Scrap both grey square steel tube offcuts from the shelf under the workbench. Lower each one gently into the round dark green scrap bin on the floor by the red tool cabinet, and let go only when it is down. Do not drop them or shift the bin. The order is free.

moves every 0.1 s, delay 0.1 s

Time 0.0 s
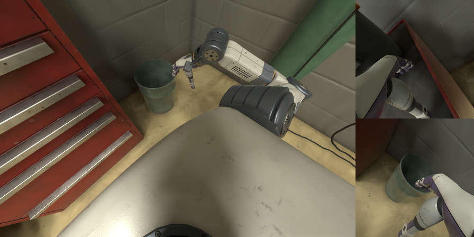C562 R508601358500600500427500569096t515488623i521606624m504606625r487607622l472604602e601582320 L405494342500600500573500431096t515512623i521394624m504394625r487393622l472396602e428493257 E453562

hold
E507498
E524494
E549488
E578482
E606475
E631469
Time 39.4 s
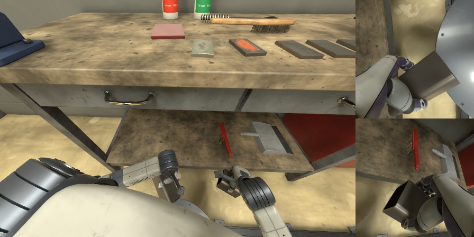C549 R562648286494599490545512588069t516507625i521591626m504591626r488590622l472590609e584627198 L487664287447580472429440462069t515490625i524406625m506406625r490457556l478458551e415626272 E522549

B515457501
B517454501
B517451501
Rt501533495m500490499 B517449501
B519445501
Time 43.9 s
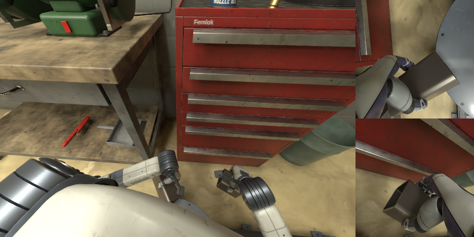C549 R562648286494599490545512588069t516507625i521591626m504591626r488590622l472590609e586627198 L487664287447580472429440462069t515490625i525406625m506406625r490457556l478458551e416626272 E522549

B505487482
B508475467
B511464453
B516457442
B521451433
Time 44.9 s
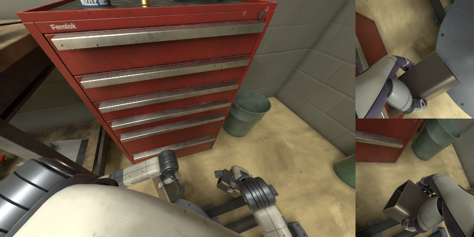C549 R562648286494599490545512588069t516507625i521591626m504591626r488590622l472590609e584627199 L487664287447580472429440462069t515490625i525406625m506406625r490457556l478458551e413626269 E522549

B524472453
Lt503471494i498522500 B518480466
B510489481
B504495491
B506494488
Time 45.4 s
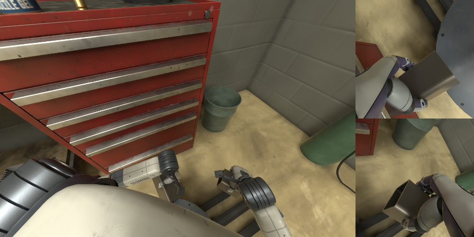C549 R562648286494599490545512588069t516507625i521591626m504591626r488590622l472590609e585627198 L486664287447580472429440462069t516490624i524406625m506406625r490457556l478458551e416626272 E522549

B514488475
B524479459
B532472446
Lt500470495m500522497 B539468436
B544466429
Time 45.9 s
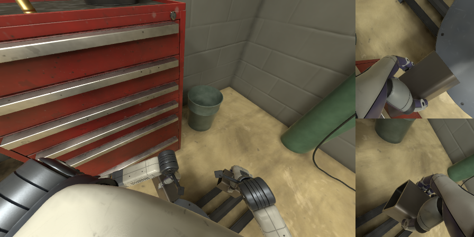C549 R562648286494599490545512588069t516507625i521591626m504591626r488590622l472590609e584627199 L487664287447580472429440462069t517490624i524406625m505406625r490457556l478458551e413626269 E522549

B548467426
B550470427
B548474431
B545479436
B539485445
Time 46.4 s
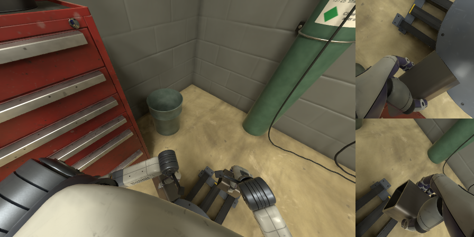C549 R562648286494599490545512588069t516507625i521591626m504591626r488590622l472590609e584627198 L486664287447580472429440462069t516490624i524406625m506406625r490457556l478458551e413626268 E522549

B530490458
B520494472
B509497487
B506498491
B513497483
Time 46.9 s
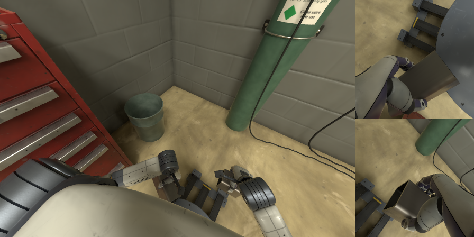C549 R562648286494599490545512588069t516507625i521591626m504591626r488590622l472590609e586627198 L487664287447580472429440462069t516490624i524406625m506406625r490457556l478458551e417626272 E522549

B525495468
B536492454
B545491442
B553492433
B558493428
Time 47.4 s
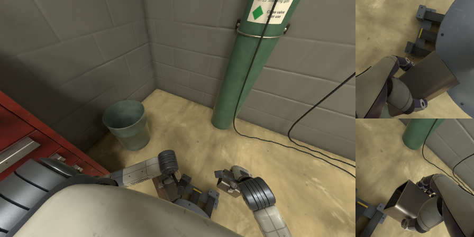C549 R562648286494599490545512588069t516507625i521591626m504591626r488590622l472590609e585627198 L487664287447580473429440462069t516491624i524406625m506406625r490457556l478458551e414626268 E522549

B560496426
B557500429
B552503434
B545505442
B537506452
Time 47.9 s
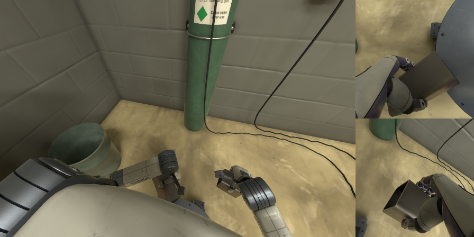C549 R562648286494599490545512588069t516507625i521591626m504591626r488590622l472590609e586627197 L487664287447580472429440462069t516490624i524406625m506406625r490457556l478458551e415626268 E522549

B526505466
B514503481
hold
hold
hold
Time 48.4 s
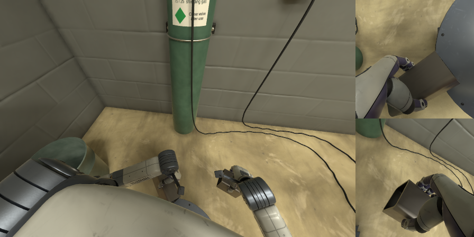C549 R562648286494599490545512588069t516507625i521591626m504591626r488590622l472590609e586627198 L487664287447580472429440462069t515490624i524406625m506406625r490457556l478458551e417626272 E522549

hold
hold
L501495500 E507500
E528498
E561496
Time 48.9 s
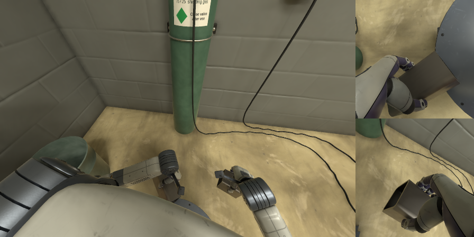C549 R563648285494599490547512588069t516507625i521591626m504591626r488590622l472590609e585627197 L487664287447580473429440463069t515490624i524406625m506406625r490457556l478458551e417626273 E523549

E594494
E619493
E628492
E620493
E597494
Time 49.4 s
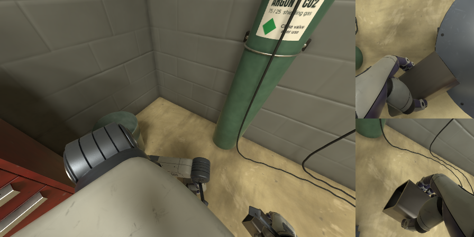C547 R582649245490599494585512552069t516507625i521591626m504591626r488590622l472590609e556628158 L518665286440580504420440505069t515490624i524406625m506406625r490457556l478458551e451626309 E553547

Lt500470494 E561496
hold
hold
hold
hold
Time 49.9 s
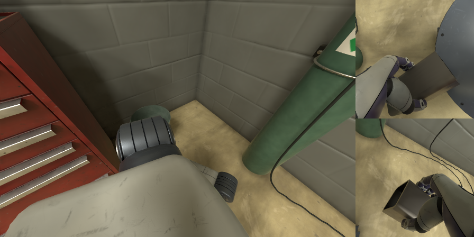C546 R583649223488599497596512527069t516507625i521591626m504591626r488590622l472590609e535628145 L533665279444580520424440526069t514490624i524406625m506406625r490457556l478458551e474627320 E569546

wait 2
L498496505500502500500
L494496512500503500500
L489496519501505500500
L486496523501507500500
L483496528501508500500t502471495
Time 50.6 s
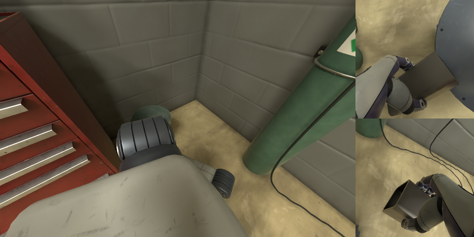C546 R583649222488599498596512527069t516507625i521591626m504591626r488590622l472590609e535628145 L530665283445580522425440529069t514490624i524406625m506406625r490457556l478458551e471624324 E569546

L479496533501509500500
L475495538501511500500
L472494542501512500500
L469493545501513500500
L467492545502514500500
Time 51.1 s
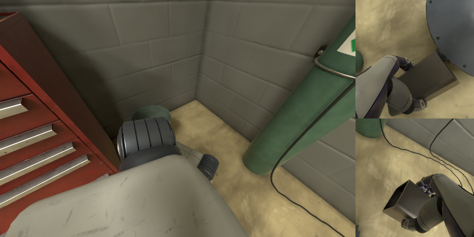C546 R583649222488599498596512527069t516507625i521591626m504591626r488590622l472590609e535628145 L520665300450580532431441541069t515490624i524406625m506406625r490457556l478458551e459609339 E569546

L464490547502514500500
L464488545502514500500
L465485541502512500500
L468484536501511500500
L468482535501511500500
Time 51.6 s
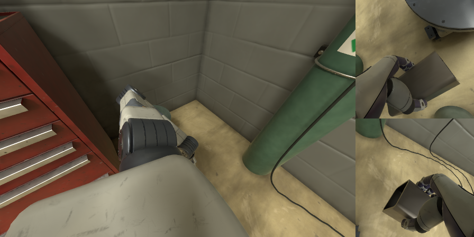C546 R583649222488599498596512527069t516507625i521591626m504591626r488590622l472590609e535628145 L503662322460580544441440554069t515490624i524406625m506406625r490457556l478458551e451571359 E569546

L466480536501512501500e556400516
L462476536501511501500
L461473537501510501500
L460470537501508501500
L462468537501507501500
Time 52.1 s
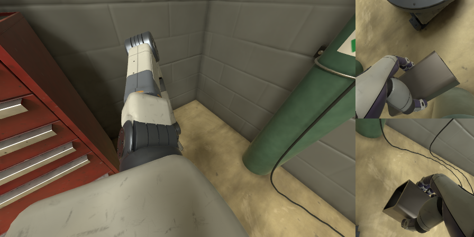C546 R583649222488599497596512527069t516507625i521591626m504591626r488590622l472590609e535628145 L486654340469580552452440564069t515490624i524406625m506406625r490457556l478458551e472528365 E569546

L464467538501506501500
L466468539
L468470543501503502500
L472473546
L475476550500501502500
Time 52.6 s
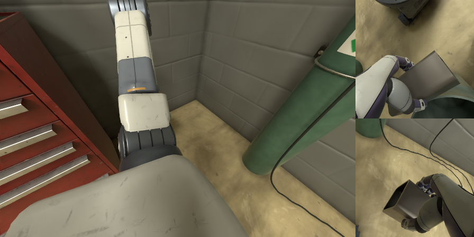C546 R583649222488599498596512527069t516507625i521591626m504591626r488590622l472590609e535628145 L469641360473580554459440568069t515490624i524406625m506406625r490457556l478458551e470506355 E569546

L478479552
L480483552500500501500
L483485552500499501500
L486488550
L488490546500500501500
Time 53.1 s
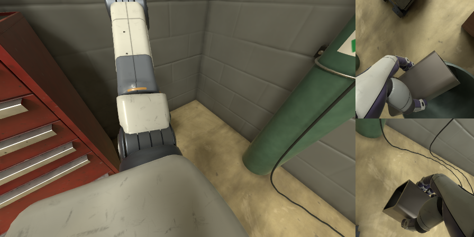C546 R583649222489599497596512527069t516507625i521591626m504591626r488590622l472590609e535628145 L458633385472580553460440570069t515490624i524406625m506406625r490457556l478458551e471503353 E569546

L490492540500500501500
L492492535
L495492529
L496493523501500501500
L496493515
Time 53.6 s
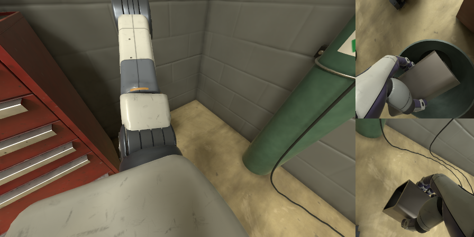C546 R583649222489599497596512527069t516507625i521591626m504591626r488590622l472590609e535628145 L454632405471581551460441570069t515490624i524406625m506406625r490457556l478458551e471510357 E569546

L498494507
hold
hold
hold
hold
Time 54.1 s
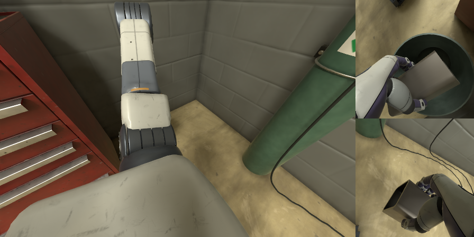C546 R583649222489599497596512527069t516507625i521591626m504591626r488590622l472590609e535628145 L452632409471580552460441570069t515490624i524406625m506406625r490457556l478458551e471512358 E569546

R500499499 L501496498
R500503499e501507501 L501500498e501503498
R500509499e502513501 L501506498e501508498
R500513500e502519502 L500511499e501513498
R500516500e502520502 L500514499e501516498
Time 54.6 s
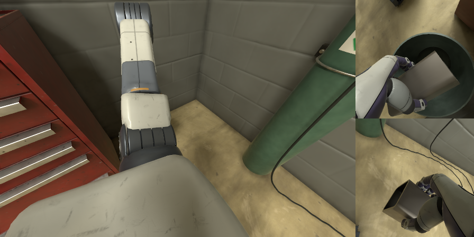C546 R583649222488599497596512527069t516507625i521591626m504591626r488590622l472590609e535628145 L453632409471580552460441570069t515490624i524406625m506406625r490457556l478458551e471512358 E569546

R500521499e500522500 L500518499e501520499
R500525499e499523499 L501522498e500523500
R500525499e500523500 L501521499t502471495i498523500e500522500
R500523500e500523500 L501520498e501521499
R501521500e501523501 L500518498e501520499
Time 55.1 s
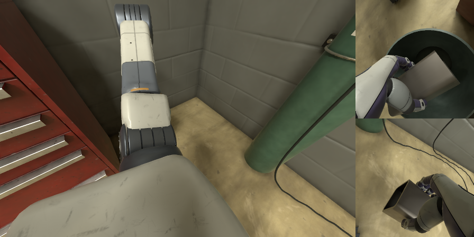C546 R583651222488599497596512527069t516507625i521591626m504591626r488590622l472590609e534628144 L453633409471580552461441570069t515490624i524406625m506406625r490457556l478458551e471513359 E569546

R501520500e501523501 L500517498e501519499
R500518499e502523501 L500516499e501518498
R500519499e501523501 L501516499e501519498
R500520499e501523501 L501517499e501519498
R500521500t501533495i500481500m500490498r500494501l499499500e501523501 L501517498e501519498
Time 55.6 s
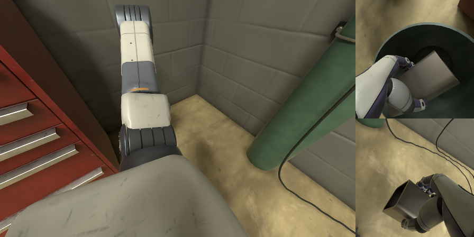C546 R583651222489599497596512527069t516507625i521591626m504591626r488590622l472590609e534628144 L453633409471580552461440570069t516490624i524406625m506406625r490457556l478458551e471513359 E569546

R500519500e502523501 L500516498e501518498
R500520500e502523501 L500517498e501519498
R501520500r500496500e501524501 L500517499e502519498
R501521500e501523501 L501518499e502520499
R500519499t498534494r501497500l500502499e501523501 L501516499e501519498
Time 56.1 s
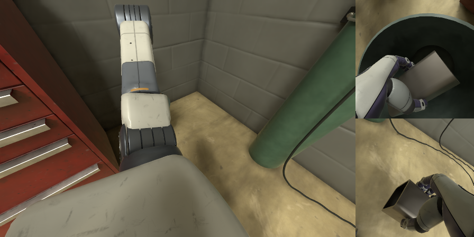C546 R583651222489599497596512527069t518506625i521590626m504590625r488589622l472588610e534628144 L452633409471580552460441570069t516490624i524406625m506406625r490457556l478458551e471513359 E569546

R500520499e501523501 L501517499e501519498
R500519500e501523501 L500516499e501519498
R500520500e501523501 L500517499e501519499
R500519500e501523501 L500517499e501519498
R500520500e501523501 L501517499e501519498
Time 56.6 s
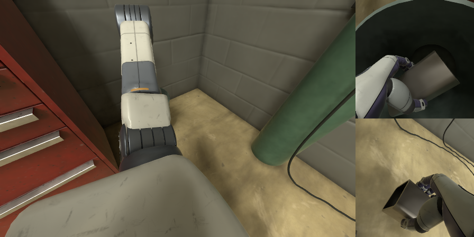C546 R583651222489599497596512527069t518506625i521591626m504590625r488589622l472588609e534628144 L452633409471580552461440570069t516490624i524406625m506406625r490457556l478458551e471513359 E569546

R500519500e502523501 L501516499e502518498
R500519500t497533494e502523501 L501516499e502518498
R501520500e501523501 L500517499e501519498
R501520500e501523501 L500517499e501519498
R500520500e501523501 L500517499e501519498
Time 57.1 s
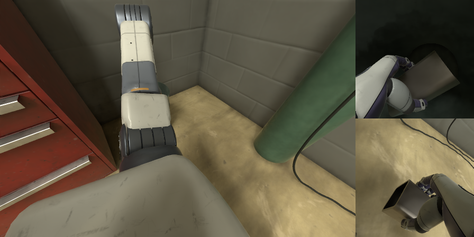C546 R583651222489599497596512527069t517506624i521590626m504590625r488590622l472589609e534628144 L453633409471580552461440570069t516490624i524406625m506406625r490457556l478458551e471513359 E569546

R500518500e502523501 L501515499e501518498
R500516500e503523502 L501513499e502516497
R500512500e503522503 L501509499t500471495m500522497e502512496
R500507500e501515501 L500504499e501512499
R500502499e500507500 Le500505499
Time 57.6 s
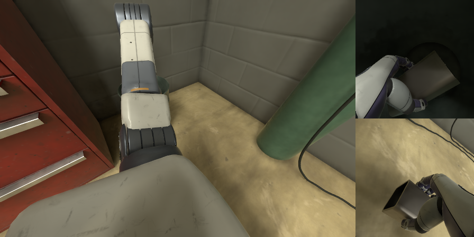C546 R583650222489599497596512527069t516506624i521590626m504590625r488590622l472589609e535628145 L453632409471580552460440570069t516490624i524406625m506406625r490457556l478458551e471512358 E569546

Re500501500
hold
L501495499
hold
hold
L502510499501495500500
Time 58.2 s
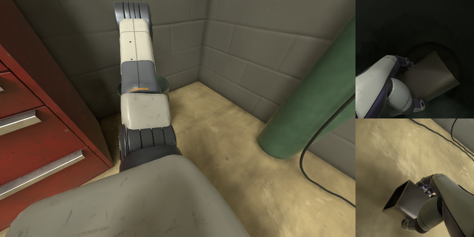C546 R583649222489599497596512527069t516506624i521590626m504590625r488590622l472589609e535628145 L453632409471580552461440570069t515490624i524406625m506406625r490457556l478458551e471512358 E569546

L504525498501491500500
L506538497500488500500
L506538497500488500500t503468494i499519500m500520497
L506534499501489500500
L505529498501491500500
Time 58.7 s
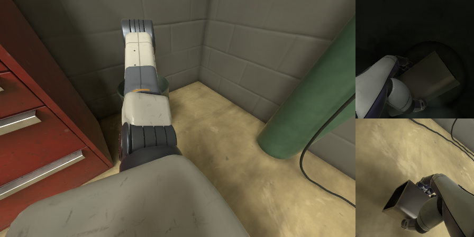C546 R583649222489599497596512527069t516506624i521590626m504590625r488590622l472589609e535628145 L454645409463580547451441564069t515490624i524406625m506406625r490457556l478458551e471523363 E569546

L504522499501493500500
L503516499501496500500
L502511499501498500500
L502507499
L502505500
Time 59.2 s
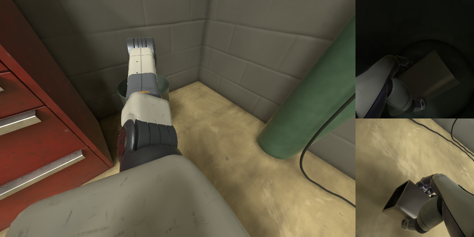C546 R583649222489599497596512527069t516506624i521590626m504590625r488590622l472589609e535628145 L455659408459580543445440558069t515489625i524405625m506405625r490457556l478458551e470534366 E569546

L501505500
L501505499500499500500
L500505500499499499500
L498501504495500495500
L494501507491500490500
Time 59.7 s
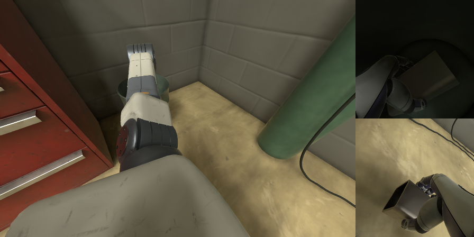C546 R583649222488599498596512527069t516506624i521590626m504590625r488590622l472589609e534628145 L455663409459580543444441558069t516490625i525406625m506406625r490457556l478458551e469538367 E569546

L492501509488500487500
L492502510487500486500
L492503511487500486500
L492503510488500487500
L494502505492499492500
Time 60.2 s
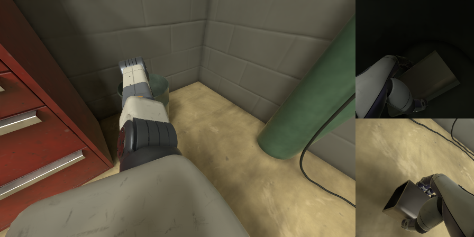C546 R583649222488599498596512527069t516506624i521590626m504590625r488590622l472589609e534628145 L452664412476594525435465568070t517491625i525406625m507406625r490457556l478458551e458552365 E569546

hold
hold
hold
Rt500533495i500482499m501491499r499497500 L500506500t500483499i499509501m500509500
Lt500499500i500499500m500500501
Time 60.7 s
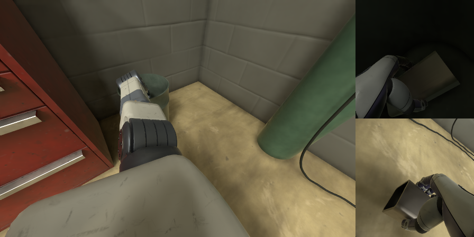C546 R583649222488599498596512527069t516506624i521590626m504590625r488590622l472589609e534628145 L451665413483597518432475569070t516491624i524407625m506407625r490457556l478458551e454562362 E569546

Lt500502500i500497500m500497500
Lt500502500i500495500m500495500
Lt500511499i500491500m500490500r500501502l500501501
Lt500517498m500489500r500501504l501502505
Lt500517497i499495499l500501504
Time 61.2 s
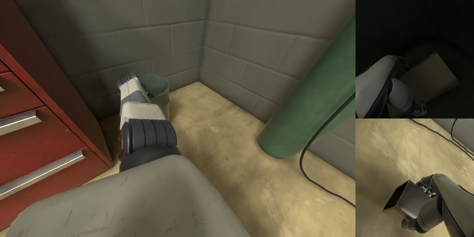C546 R583649222488599498596512527069t516506624i521590626m504590625r487590622l472590609e534628145 L451666413483597518432475569090t516503624i524398625m506399625r490458557l478459552e454564362 E569546

Lt500508498i499497499r500501506l501502504
Lt499500500l501502503
Lt499497501r500501505l501501503
hold
hold
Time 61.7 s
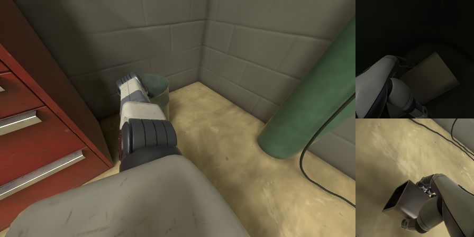C546 R583649222488599498596512527069t516506624i521590626m504590625r487590622l472590609e534628145 L450666413483597518432475569096t515513623i523394624m506393625r490460565l479461558e454564362 E569546

L500493500r500500502l500500501
L500482500
L499468501500502500500r500500501
L499458501500504500500r500500499
L498451501499508500500
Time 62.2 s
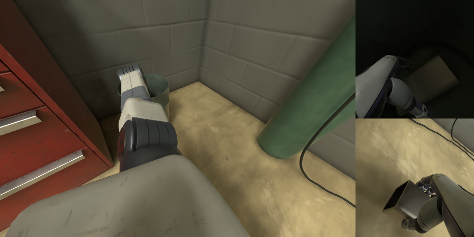C546 R583649222488599498596512527069t516506624i521590626m504590625r487590622l472590609e534628145 L450658414483597519433475570096t515512623i523394624m506393625r490460567l479461560e456556364 E569546

L496446501499513500500e532456506
L494448502499515500500e526463502
L494454502500515500500e520469500
Rt501533494r501496500 L496468501500511500500
L498484500
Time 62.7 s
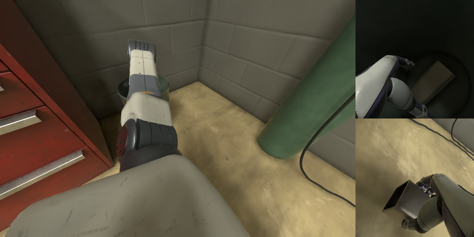C546 R583649222488599498596512527069t516506624i521590626m504590625r487590622l472590609e534628145 L448634415487597522450475583096t515512623i523394624m506393625r490460566l479461560e469536366 E569546

L499496500499502500500
hold
hold
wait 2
L499501500
hold
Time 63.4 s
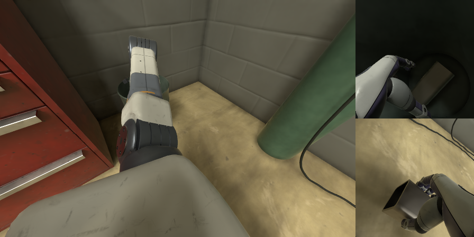C546 R583649222488599498596512527069t517507624i522591626m504591625r488590622l472590609e534628145 L448631414488597522452475584096t515512623i523394624m506393625r490460566l479461560e470533366 E569546

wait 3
R501495501 L500498500
R501491501e502495501 L500494500e500493500
R500486500e502489501 L500489500e500488500
R500481500e501483500 L500484500e500483500
R500478500e501480500 L500481500e500480500
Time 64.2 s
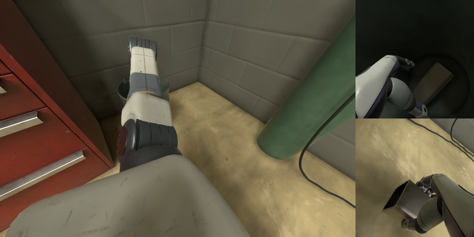C546 R583649223489599498596512527069t517507624i522591626m504591625r488590622l472590609e535628146 L448631414488597522452475584096t515512623i523394624m506393625r490460566l479461560e470533366 E569546

R500473500e502477501 L500476500e501476500
R500470500e503477502 L500472500e501473499
R500468500e503478503 L500471500e502472499
R500471500e502478503 L500475500e501475500
R500474500e501477501 L500477500e500477500
